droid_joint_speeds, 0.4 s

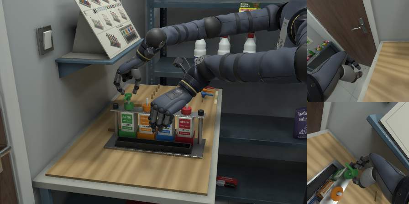R joints 81 -10 -85 49 48 -69 55, 668 129 212, 1 -6 -100, 99 16 0, 29, tips 14 25 124, 24 68 125, 6 70 125, -10 42 56, -22 41 51. L joints 78 81 -94 124 31 -71 106, 500 410 202, 24 -5 -97, -69 -71 -14, 0, tips 15 -37 124, 17 -57 126, 6 -44 74, -10 -40 66, -21 -39 60. Torso joints 780. Base. Camera 329 1263 610, 20 -91 -35, -98 -21 -1

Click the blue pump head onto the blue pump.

[0.05, 0.42, 0.00, 1.02, -0.04, -0.44, 0.44, 0.61, 0.002, 0.000, 0.000, 0.000, 0.002, 0.003, 0.000, -0.002, 0.000, 0.000, -0.004, 0.018, 0.000, -0.003, 0.010, -0.01, 0.00, -0.01, -0.01, -0.01, 0.01, 0.00, 1.00, 0.000, 0.000, 0.000, 0.000, 0.000, 0.000, 0.000, 0.000, 0.000, 0.000, 0.000, 0.000, 0.000, 0.000, 0.000, 0.003, 0.000, 0.000, 0.000]
